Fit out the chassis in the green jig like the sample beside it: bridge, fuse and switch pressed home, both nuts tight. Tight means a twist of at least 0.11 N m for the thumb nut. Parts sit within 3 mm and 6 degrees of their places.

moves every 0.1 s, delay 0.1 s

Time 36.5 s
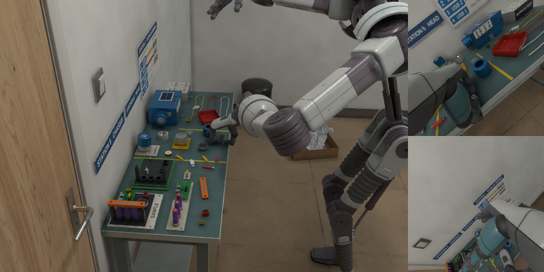C532 R520610648448552432437530571119t521486652i530630654m506630655e570620768 L519753642499600500597501474010t524463632i526420634m509446592e563666526

Lt500495499i500504499m500500496
L501501499t499506503i499493503m500500503
L501500499499500500500t499505502i499497503m500499504
Lt500502501i500500502m500499500
Lm500500496
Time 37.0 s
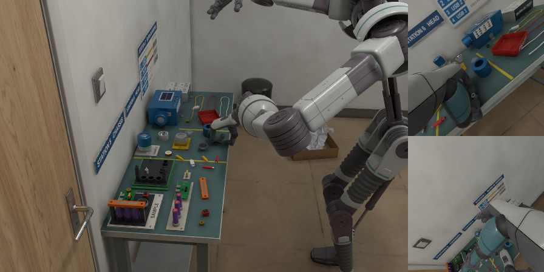C532 R520610648448552432437530571119t521486652i530630654m506630655e570620768 L519753642499600499597501474005t524461632i527424634m509446592e563666526

Lt500498500i500503500
Lt500498500i500503500m500500496
R500500500 Lm500500496
Lt500498500m500500496
Lm500500496
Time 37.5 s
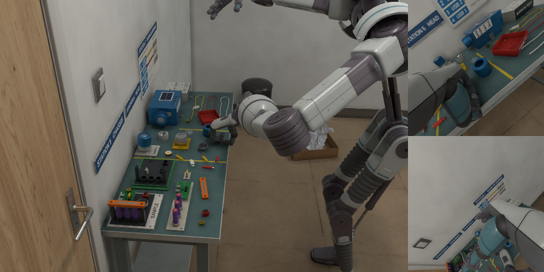C532 R519610648448552432437530571119t521486652i530630654m506630655e570620768 L519753642499600499597501474001t525459632i527428633m509446585e563666526

L501498500t500498500i500502501m500499497
L501495500
L500491500t500498500i500502500
L498487499t500497500i500503499
L490483495500501500500e497486494
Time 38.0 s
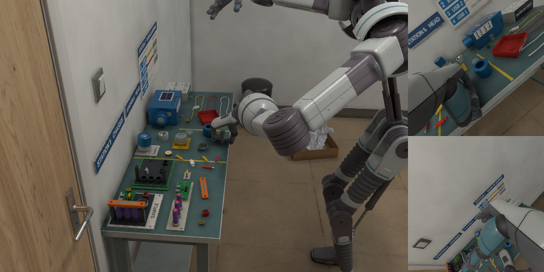C532 R519610648448552432437530571119t521486652i530630654m506630655e570621768 L519750642499600499597501474000t524457632i527429635m509445581e563666525

L480480489500502500500t500497499e497480490
L467480482500502501500i500503499e499477487
L458481478500503501500e501477486
L452483474500503500500e501478487
L451484474501503500500e501480489
